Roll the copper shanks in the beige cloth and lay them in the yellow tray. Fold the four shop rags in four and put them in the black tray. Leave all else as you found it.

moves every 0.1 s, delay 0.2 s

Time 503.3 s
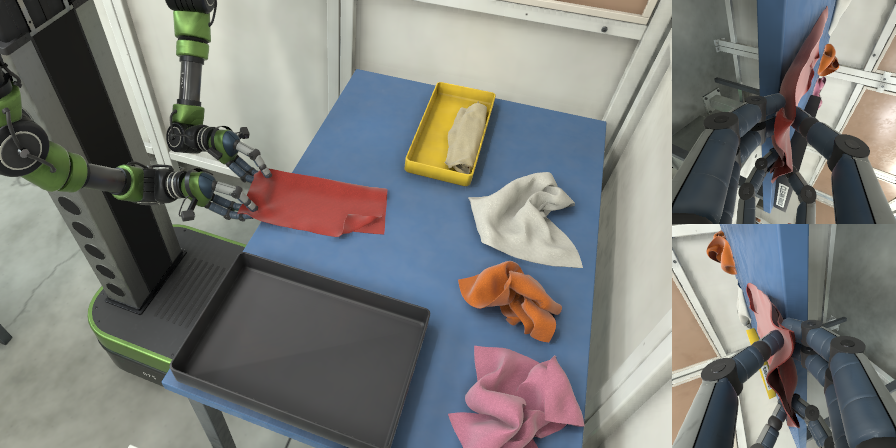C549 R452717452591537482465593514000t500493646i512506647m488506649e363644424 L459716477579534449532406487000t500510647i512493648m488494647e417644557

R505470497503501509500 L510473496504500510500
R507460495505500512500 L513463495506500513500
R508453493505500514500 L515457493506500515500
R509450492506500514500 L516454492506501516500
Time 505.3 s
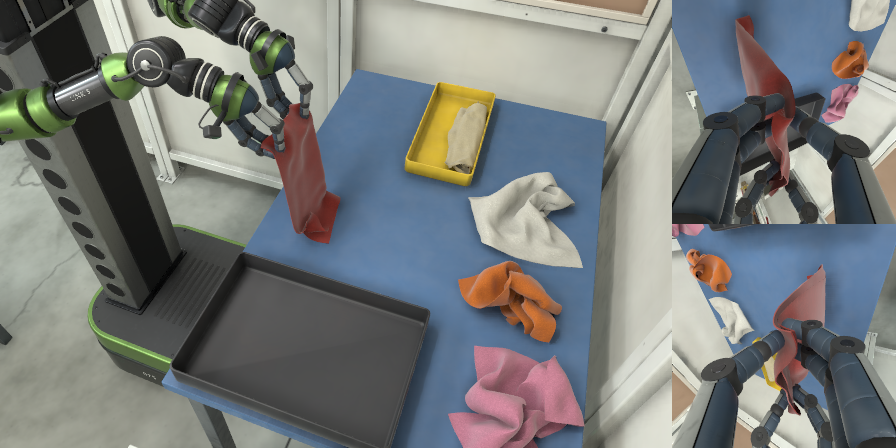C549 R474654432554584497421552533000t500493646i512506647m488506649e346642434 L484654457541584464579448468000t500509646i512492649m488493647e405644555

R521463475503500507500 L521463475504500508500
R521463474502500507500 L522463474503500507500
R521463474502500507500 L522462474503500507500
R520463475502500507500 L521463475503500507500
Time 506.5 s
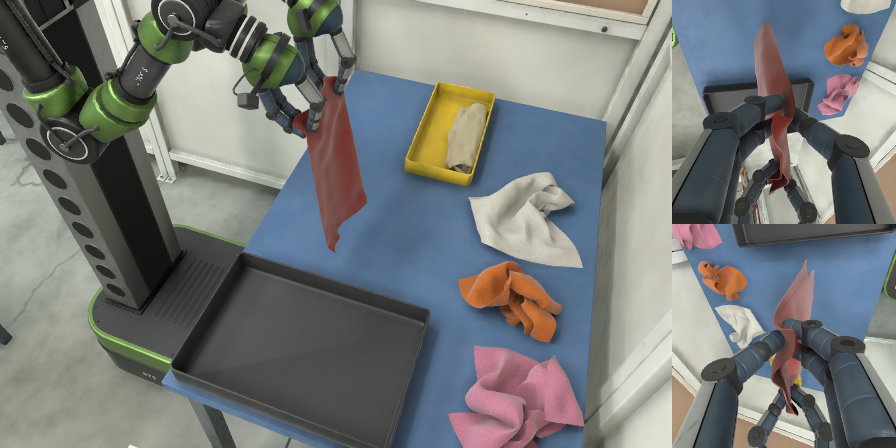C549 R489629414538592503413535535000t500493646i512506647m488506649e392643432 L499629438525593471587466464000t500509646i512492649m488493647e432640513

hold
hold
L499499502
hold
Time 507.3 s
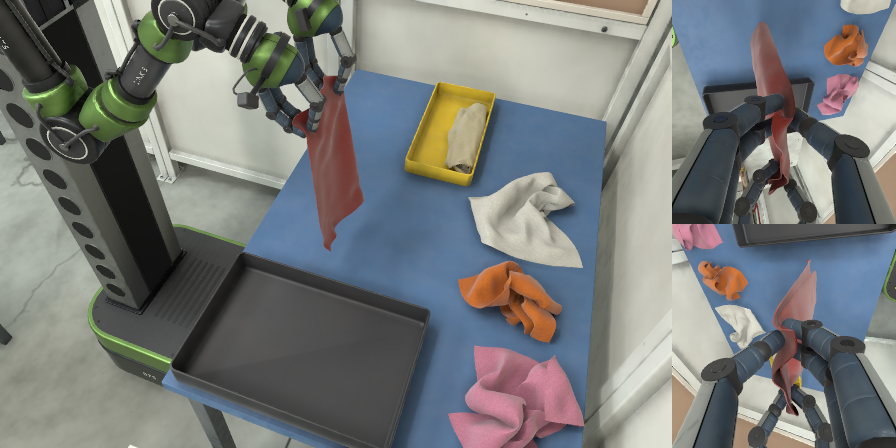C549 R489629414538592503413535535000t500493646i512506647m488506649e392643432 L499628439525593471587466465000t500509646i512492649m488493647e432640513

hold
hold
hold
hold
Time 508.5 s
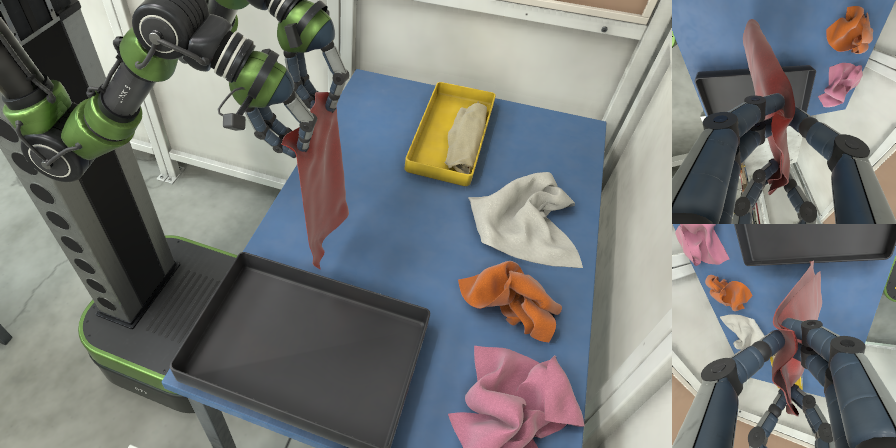C549 R485628399538592503413535535000t500493646i512506647m488506649e388643419 L495628424524592471587466464000t500509646i512492649m488493647e429640500

B507444500
B506450499
B505458499
B503469500
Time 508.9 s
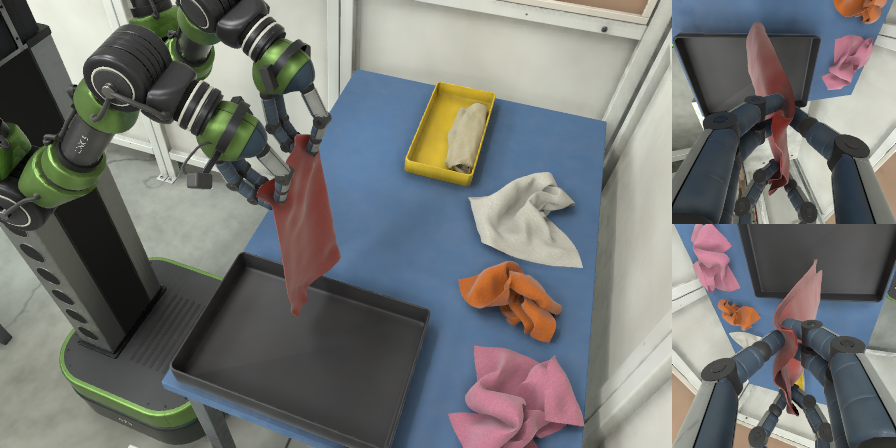C549 R478629374538592503413535535000t500493646i512506647m488506649e382643396 L488629399525593471587466464000t500509646i512492649m488493647e422640477

B502482500
hold
hold
hold
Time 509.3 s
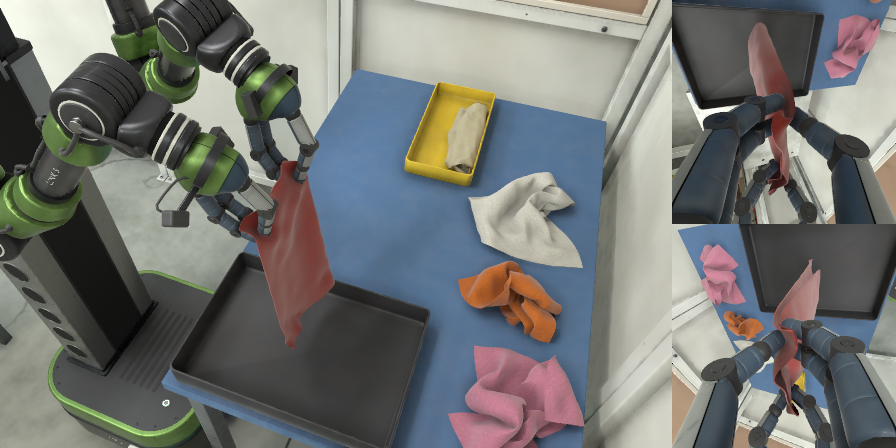C549 R475629362538592503413535536000t500493646i512506647m488506649e378643382 L485629387525593472587466464000t500509646i512492649m488493647e418640464

hold
hold
hold
hold
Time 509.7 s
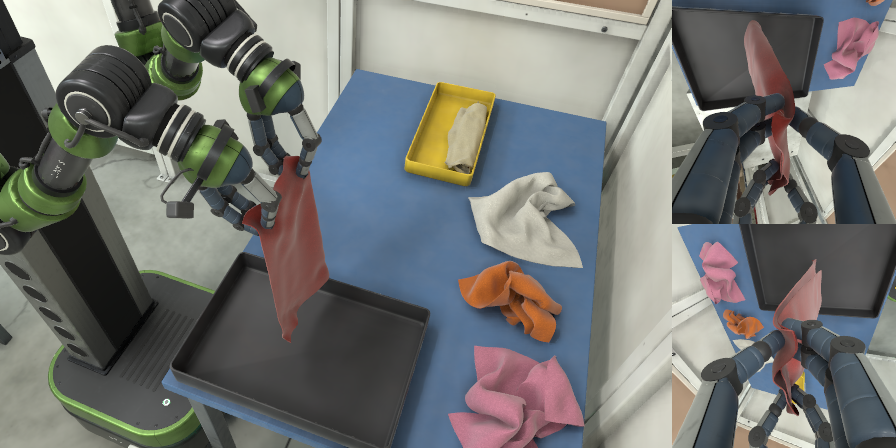C549 R476628365538592503413535535000t500493646i512506647m488506649e378643382 L486629389524593471587466464000t500509646i512492649m488493647e419640463

hold
hold
hold
hold
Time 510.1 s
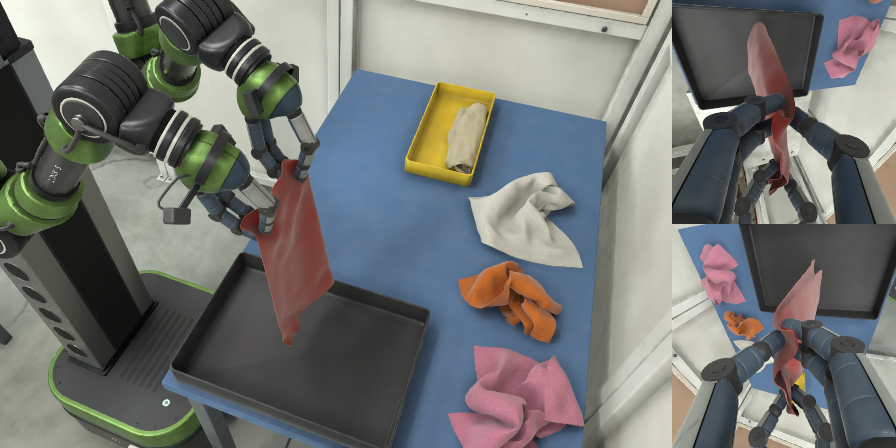C549 R475629364538592503413535535000t500493646i512506647m488506649e378643382 L485629388524593471587466464000t500509646i512492649m488493647e419640463

hold
hold
hold
hold
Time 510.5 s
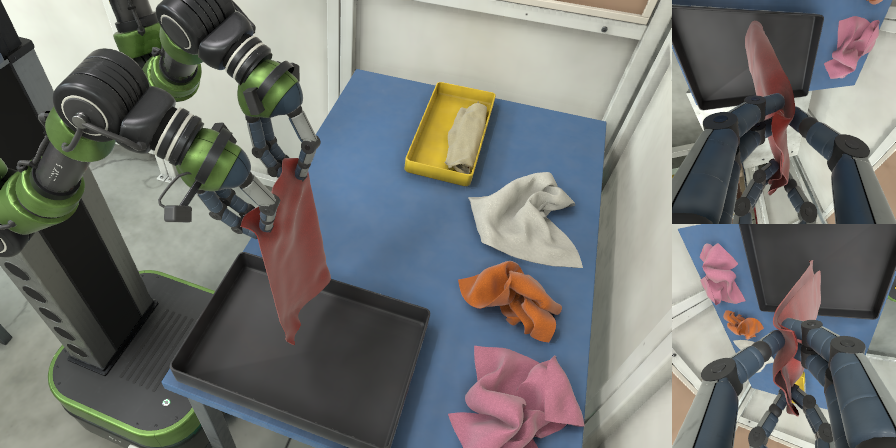C549 R475629364538592503413535535000t500493646i512506647m488506649e378643382 L485629388524593471587466464000t500509646i512492649m488493647e419640463

L499499501
hold
hold
hold
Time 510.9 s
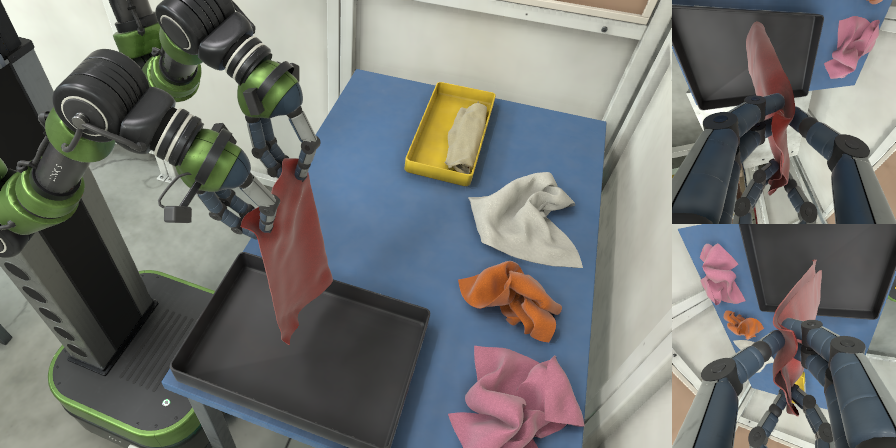C549 R475629364538592503413535535000t500493646i512506647m488506649e378643382 L485629388524593471587466464000t500509646i512492649m488493647e419640463

hold
hold
hold
hold
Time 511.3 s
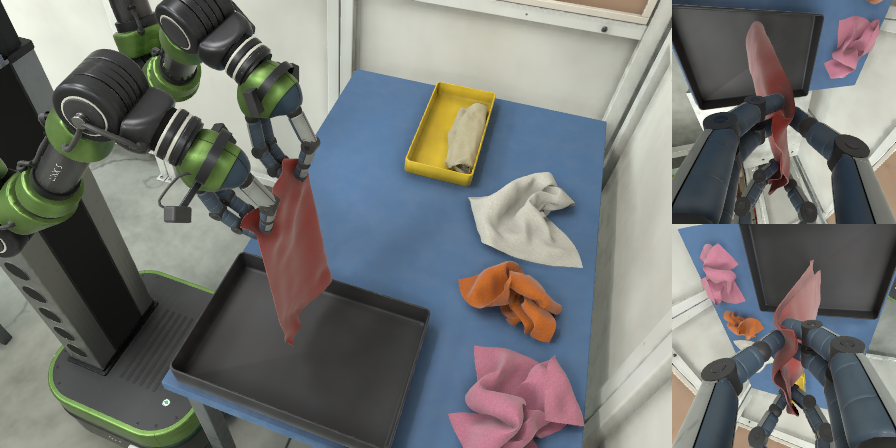C549 R475629364538592503413535535000t500493646i512506647m488506649e378643382 L485628388524593471587466464000t500509646i512492649m488493647e419640463

hold
hold
hold
hold
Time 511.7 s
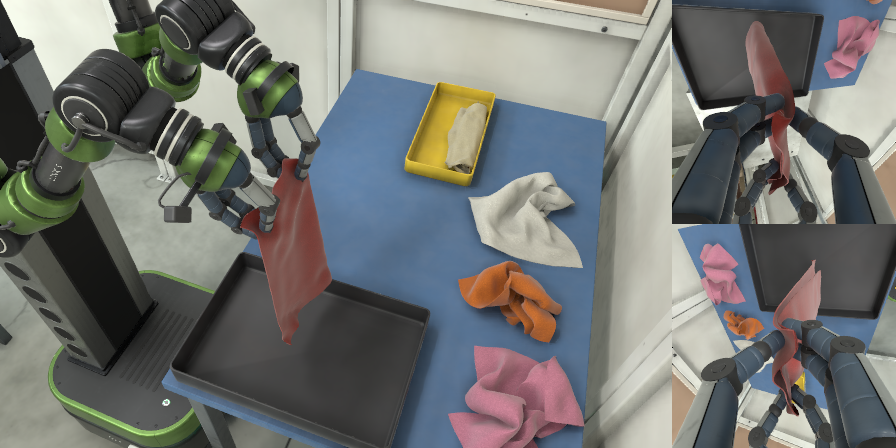C549 R475629364538592503413535535000t500493646i512506647m488506649e378643382 L485628388524593471587466464000t500509646i512492649m488493647e419640463

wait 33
R499504501 L499505501
R500510500 L500511501
R500519500 L500519500
R501525499 L501525500
R500529499 L500529499
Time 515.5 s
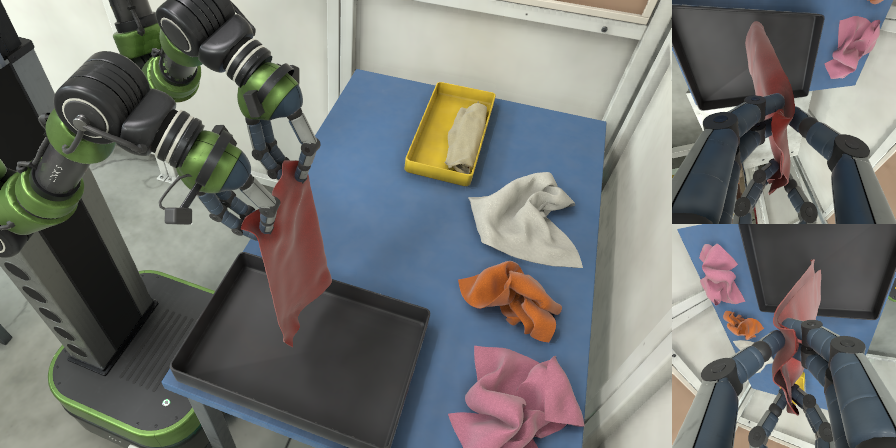C549 R475630364538592503413535535000t500493646i512506647m488506649e377643382 L485630388524593471587466464000t500509646i512492649m488493647e418640464

R500530498 L500530499
R498531499 L499531500
R497530500 L497530501
R495529501500500500500 L495529502
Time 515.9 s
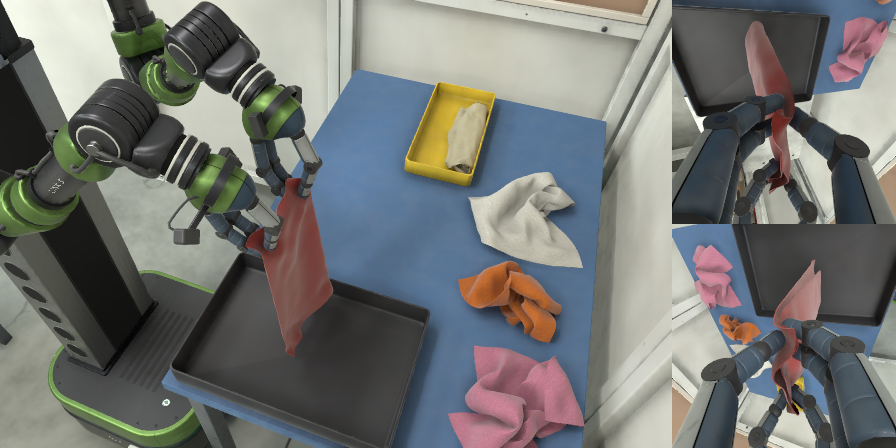C549 R476639363538593503413534535000t500493646i512506647m488506649e372644384 L486639388524593471587466464000t500509646i512492649m488493647e415642468

R493527502 L493527503
R490525503501500501500 L490526504
R488524505 L488525505500500501500
R485523506501500502500 L485524506
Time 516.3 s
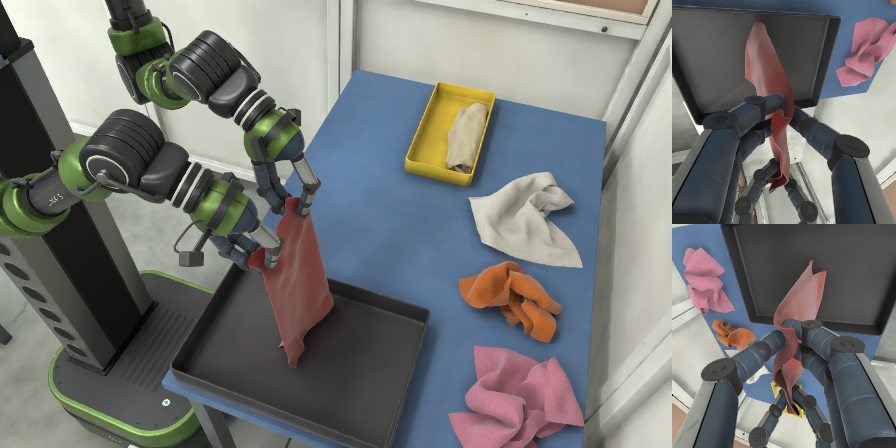C549 R475648363538593503413534535000t500493646i512506647m488506649e365645385 L485648388524593471587466464000t500509646i512492649m488493647e412643472

R483523507 L483522507500500502500
R481521507501500502500 L481521508501500502500
R479520508501500502500 L479520509501500502500
R477519509501500502500 L477519510501500502500
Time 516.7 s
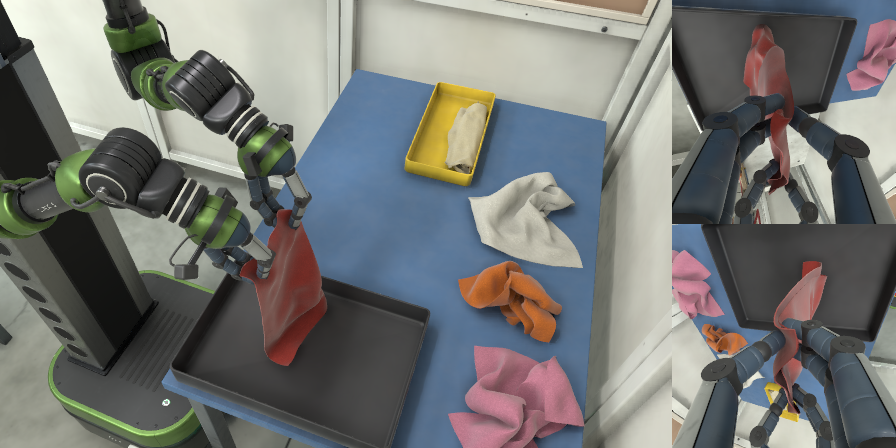C549 R471656365536593504412532536000t500493646i512506647m488506649e358645387 L481657389523593471587467464000t500509646i512492649m488493647e408644478

R476518510501500502500 L476518510501500502500
R475518510501500502500 L475518511501500502500
R475518510501500502500 L475518511501500503500
R474518510501500503500 L475518511501500503500
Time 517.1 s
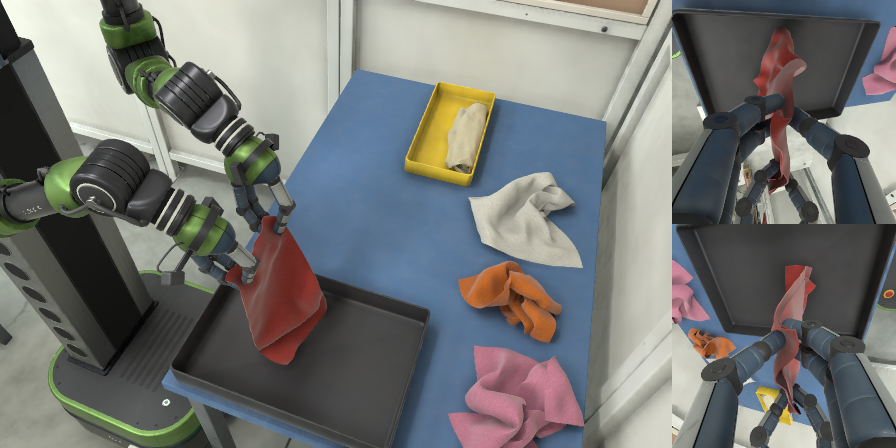C549 R464663368534594505412530536000t500493646i512506647m488506649e350645388 L474663392521594472588469464000t500509646i512492649m488493647e404645483

R475517510501500503500 L475518511501500503500
R475517511501500503500 L475517511501500504500
R474517511501500504500 L475517510502500504500
R474517510502500504500 L475517511502500505500
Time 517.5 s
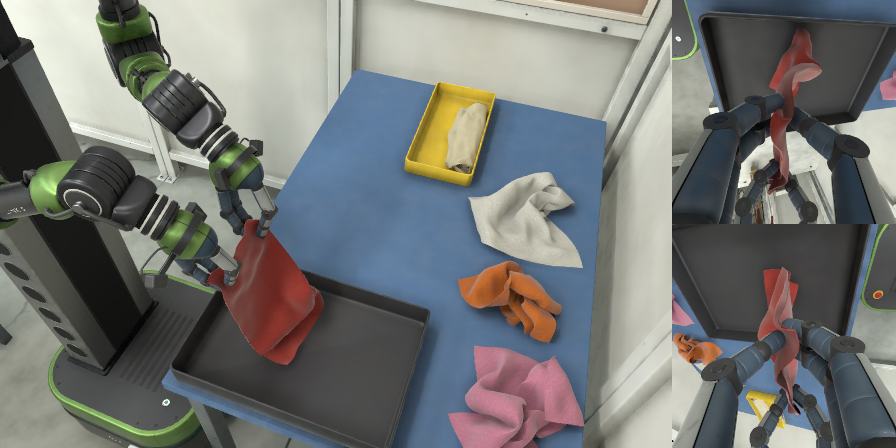C549 R456669371531595506411527536000t500493646i512506647m488506649e341644390 L466669395519595474589472464000t500509646i512492649m488493647e400645489

R474517510502500505500 L474517510502500505500
R474517510502500505500 L474517511502500505500
R474516510502500505500 L474516511502500505500
R474516510502500505500 L474516511502500504500
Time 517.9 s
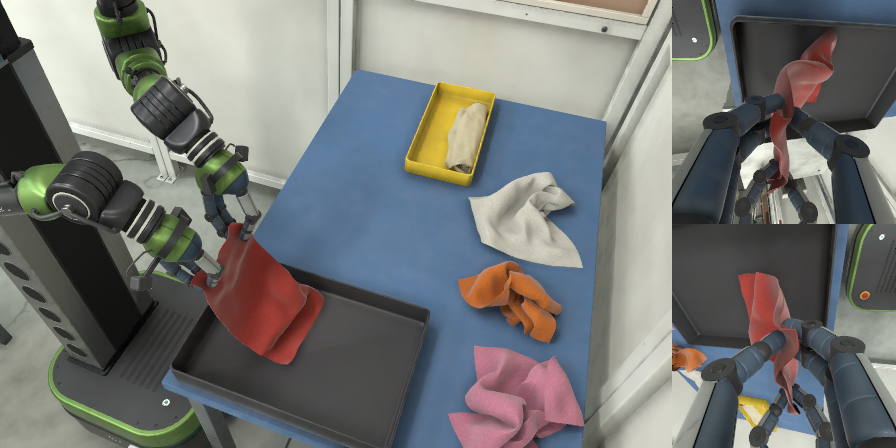C549 R448675374527596508410523537000t500493646i512506647m488506649e333642391 L458675398514596475590477463000t500509646i512492649m488493647e398645495

R475515510502500504500 L475515511502500504500
R478513509501500504500 L479514509501500504500
R483510507501500503500 L483511508501500504500
R489507505
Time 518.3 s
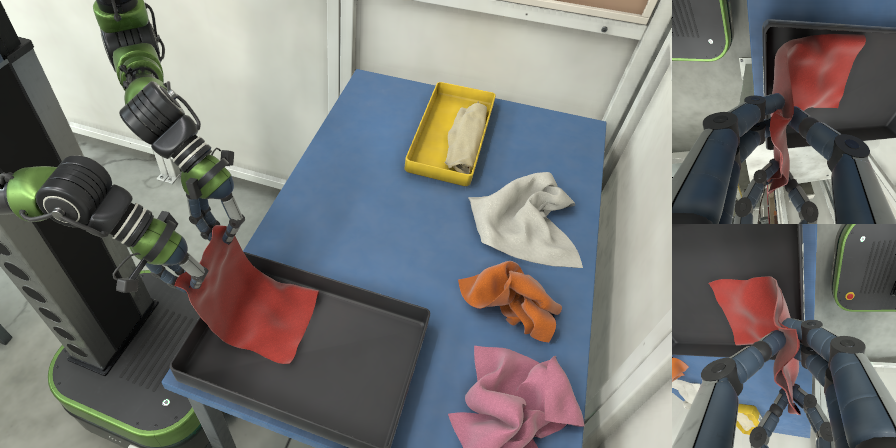C549 R439680377522597510409517537000t500493646i512506647m488506649e326639391 L449680402509597477591483463000t500509646i512492649m488493647e396645500

L494503503
R498501501
hold
hold
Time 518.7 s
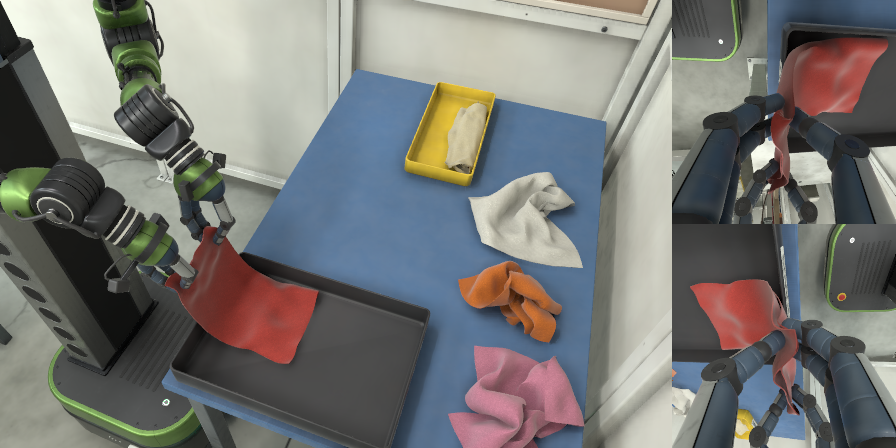C549 R435683379520597511408514537000t500493646i512506647m488506649e323638391 L445683404506597478592486463000t500509646i512492649m488493647e395644502

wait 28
R504501498501500502500 L505501499501500501500
R510503496502500504500 L510503497502500503500
R518506493503500507500 L518506494503500506500
R524508491504500509500 L524508491503500509500
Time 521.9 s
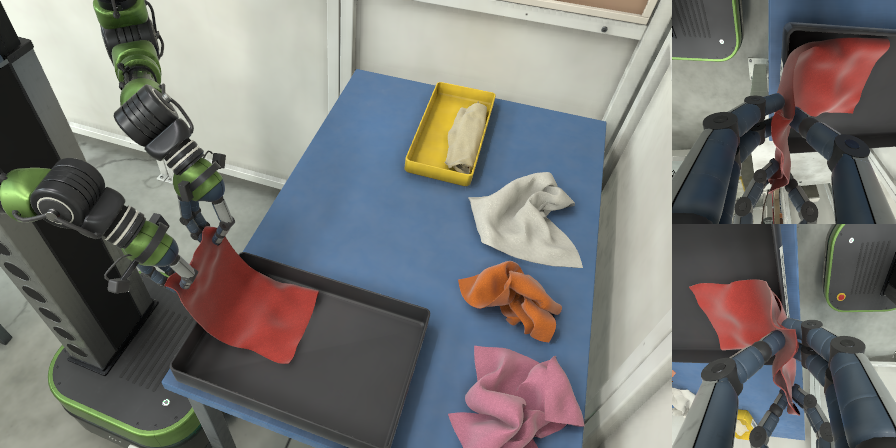C549 R435683379519598511408514537000t500493646i512506647m488506649e323638391 L445683404506598479592486463000t500509646i512492649m488493647e396644502

R528509489504500510500 L529509490504500510500t500475486
R530509489504500511500 L531510489504500510500
R530510489504500511500 L530510490505500510500
R529510489504500511500 L530510490504500511500
